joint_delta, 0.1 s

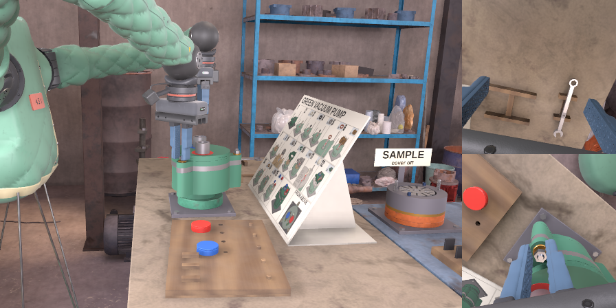R joints -38 123 40 137 105 -69 13, 523 -269 150, 0 0 -100, -79 61 0, 17. L joints 99 46 -85 126 -79 96 -96, 592 120 207, 0 0 -100, -6 100 0, 110. Torso joints 548. Camera 508 -1324 389, 12 97 -22, 99 -11 3

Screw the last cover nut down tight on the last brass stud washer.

R479485526498488482204500
